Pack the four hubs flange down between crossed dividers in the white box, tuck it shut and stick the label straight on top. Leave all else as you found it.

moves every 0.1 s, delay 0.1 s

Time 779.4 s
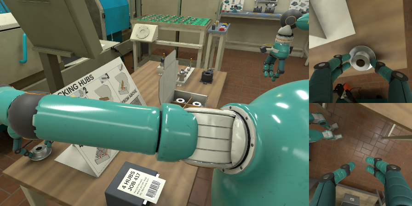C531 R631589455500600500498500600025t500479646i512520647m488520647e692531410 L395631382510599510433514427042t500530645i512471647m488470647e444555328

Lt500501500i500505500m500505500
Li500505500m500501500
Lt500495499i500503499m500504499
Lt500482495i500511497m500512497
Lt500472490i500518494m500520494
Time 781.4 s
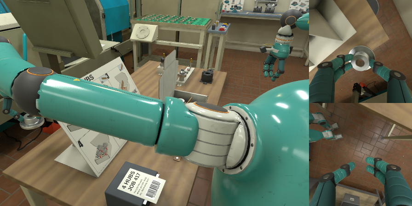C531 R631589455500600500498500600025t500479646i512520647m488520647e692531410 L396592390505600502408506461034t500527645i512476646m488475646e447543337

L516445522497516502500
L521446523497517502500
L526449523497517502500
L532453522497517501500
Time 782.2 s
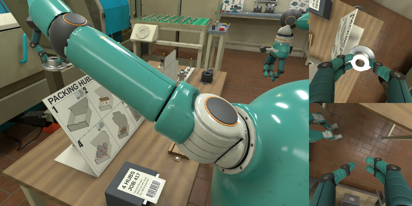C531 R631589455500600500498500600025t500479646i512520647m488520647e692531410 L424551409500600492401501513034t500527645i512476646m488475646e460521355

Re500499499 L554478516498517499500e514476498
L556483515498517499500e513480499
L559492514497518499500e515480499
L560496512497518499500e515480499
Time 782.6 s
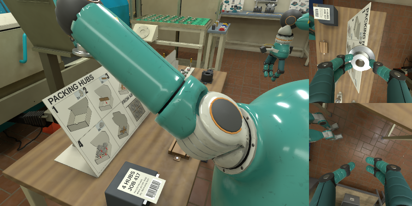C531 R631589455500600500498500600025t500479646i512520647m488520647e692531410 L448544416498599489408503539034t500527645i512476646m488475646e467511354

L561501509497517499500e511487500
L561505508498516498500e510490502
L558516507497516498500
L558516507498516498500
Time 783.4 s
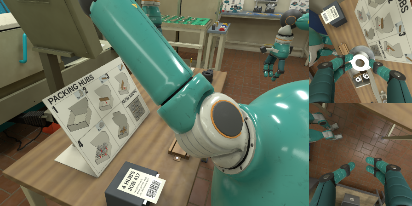C531 R631589455500600500498500600025t500479646i512520647m488520647e692531410 L501556421494598484439509579034t500527645i512476646m488475646e476506362

L552531504498516497500
L551533503499516497500
L550535503499517497500
L549535503499518497500
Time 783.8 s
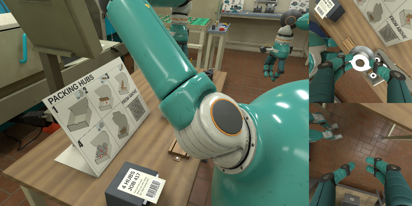C531 R631589455500600500498500600025t500479646i512520647m488520647e692531410 L524571422493598483462513592034t500527645i512476646m488475646e484508372

L547537504499518497500
L546540503499519497500
L543542503499521497500
L541543504499524496500
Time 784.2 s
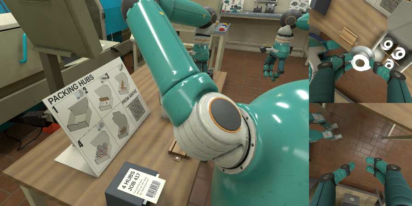C531 R631589455500600500498500600025t500479646i512520647m488520647e692531410 L544589424492598483492516598034t500527645i512476646m488475646e495516385

L537543505500527495500
L531540504501529495500
L521529502501528495500
L511517501501524496500
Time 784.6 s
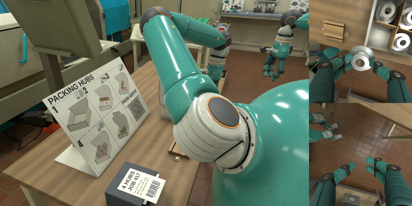C531 R631589455500600500498500600025t500479646i512520647m488520647e692531410 L558606425492599486534516593034t500527645i512476646m488475646e503527394

L504507501501514497500
hold
hold
L500500500
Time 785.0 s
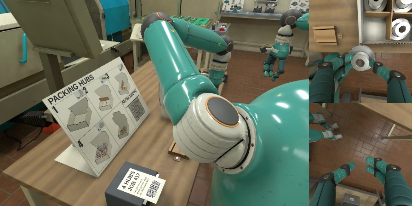C531 R631589455500600500498500600025t500479646i512520647m488520647e692531410 L559608426493599488546514588034t500527645i512476646m488475646e503529394

hold
B500498502
B501495507
B502492512
B503488517
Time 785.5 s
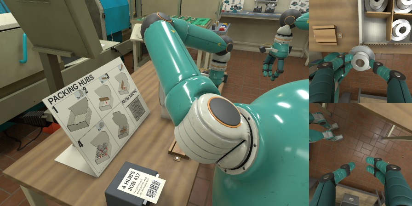C531 R630589456500600500496500600025t500479646i512520647m488520647e692531413 L559608426494599488544514589034t500527645i512476646m488475646e503529394

B504484522
B504481526
B505478530
B506476534
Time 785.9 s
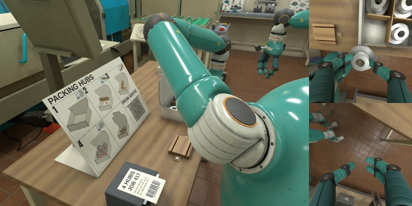C531 R627589464500600500488500599025t500479646i512520647m488520647e692531426 L558608428495599487537514592034t500527645i512476646m488475646e505529391

B507474538
B507471540
B508468544
B509467546
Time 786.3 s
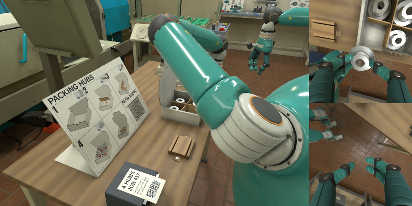C531 R621589476500600500476500597025t500479646i512520647m488520647e690531446 L557608431496599487525514596034t500527645i512476646m488475646e509529388

B509466549
B509465551
B509463552
B510462552
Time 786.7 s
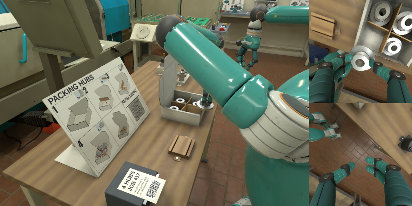C531 R611589489500600500461500592025t500479646i512520647m488520647e684531470 L555608435498599486510514599034t500527645i512476646m488475646e514529385

B510462553
B510463553
B510464552
B510464551
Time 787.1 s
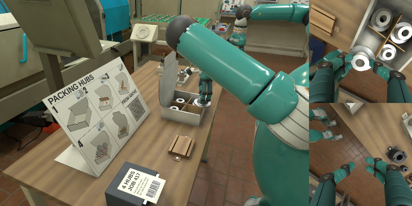C531 R599589501500600500446500584025t500479646i512520647m488520647e674531494 L553608439501599486494514599034t500527645i512476646m488475646e520529383

B509464550
B509465548
B508468546
B508470543
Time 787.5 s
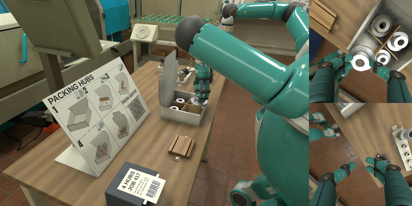C531 R587589510500600500434500575025t500479646i512520647m488520647e661531515 L550608442503599486479514597034t500527645i512476646m488475646e526529381

B507472540
B506474537
B505477532
B505480528
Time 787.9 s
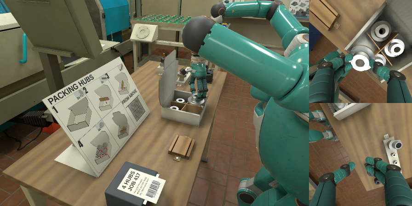C531 R576589516500600500426500567025t500479646i512520647m488520647e650531529 L547608443504599487468514594034t500527645i512476646m488475646e531529381

B504483524
B503486520
B503489515
B502492510
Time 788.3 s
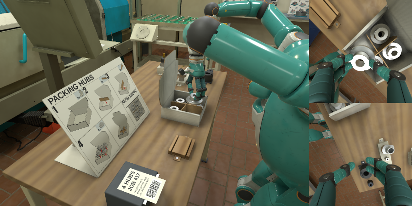C531 R570589518500600500422500562025t500479646i512520647m488520647e642531536 L546608444505599487462514591034t500527645i512476646m488475646e533529381

B501496506
hold
hold
hold
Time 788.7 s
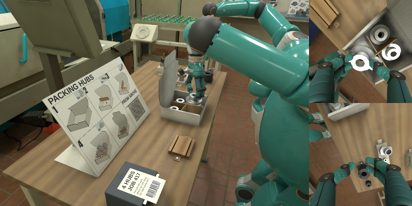C531 R569589518500600500421500562025t500479646i512520647m488520647e641531537 L545608444505599487461514591034t500527645i512476646m488475646e534529381

hold
hold
L499509498
L497519496
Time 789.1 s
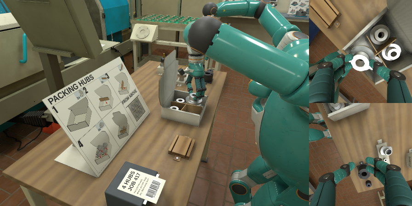C531 R569589518500600500421500562025t500479646i512520647m488520647e641531537 L545609444505599487461514591034t500527645i512476646m488475646e533529381

L497522496
L499520498
L500519499
L500519500
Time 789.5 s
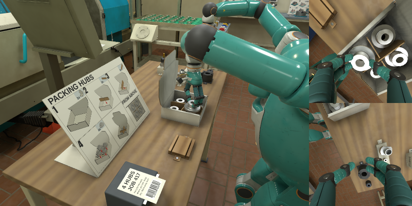C531 R569589518500600500421500562025t500479646i512520647m488520647e641531537 L544619443505599487461514591034t500527645i512476646m488475646e532535381

L500517501
L500515500
L500513500
L500511500
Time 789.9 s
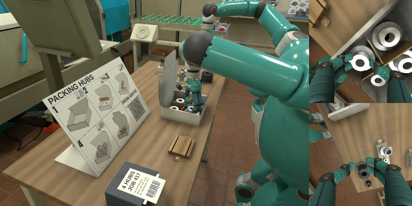C531 R569589518500600500421500562025t500479646i512520647m488520647e641531537 L544626443505599487461514591034t500527645i512476646m488475646e531539383

L500510500
L500509500
L500505500
hold
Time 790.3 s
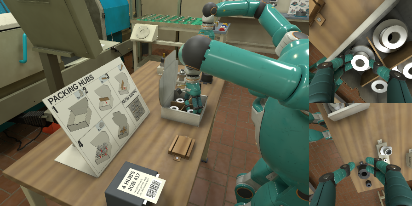C531 R569589518500600500421500562025t500479646i512520647m488520647e641531537 L545630443505599487461514591034t500527645i512476646m488475646e531541383

hold
L500500500t500478492i500517494m500518494
Lt500492498i500506499m500506499
Lt500501500i500499500m500499500
Lt500502500i500498500m500498500
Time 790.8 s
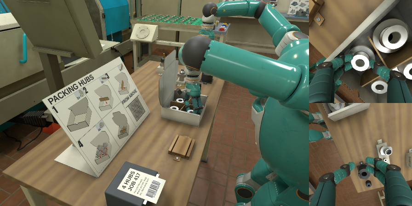C531 R569589518500600500421500562025t500479646i512520647m488520647e641531537 L545630443505599487461514591036t500528645i512475647m488474647e531541383

Lt500502500i500497500m500497500
hold
Lt500501500i500497500m500498500
Lm500498500
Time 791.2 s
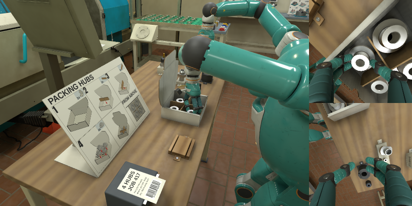C531 R569589518500600500421500562025t500479646i512520647m488520647e641531537 L544630443505599487461514591040t500530645i512474646m488472647e531541383

R499498499 L500497499i500497500
R491489493498497501500 L500486499i500497500m500497500
R482480486497494502500 L500473499500501500500t500496500i500503500m500504500
R471477479497493503500 L500468499500506500500i500504500
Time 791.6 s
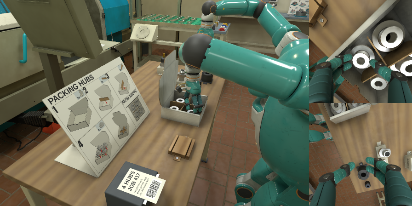C531 R565584515498600498419500558025t500478646i512520647m488520647e638530536 L544624443505599487461514591041t500530645i512472646m488471647e531538382

R462478473496493503500 L500470498501512501500t500495500
R457480470496493502500 L498471495501521502500t500496500i500504500m500505500
R456481469496493502500e456492482 L495470490501530502500t500496500i500504500m500505500e502480485
R457485469496494502500e458492479 L492469485502533502500t500498500i500501500m500502500
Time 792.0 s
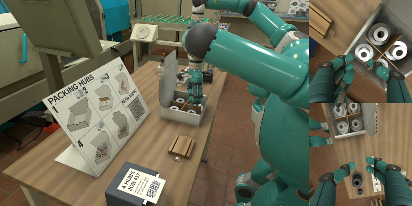C531 R546575503496600491413501549025t500478646i512520647m488520647e620527530 L543611440499599488492511599029t500524645i512478646m488478647e532530377

R458489470496493503500 L489467482503533503500t500489497i500508498m500508498
R465501475496493503500 L485465480503534502500t500497499i500502499m500503499
R475509482496493502500 L480463480502534502500t500489497i500509498m500509498
R486508491 L477462481502534502500t500504502i500497501m500497501
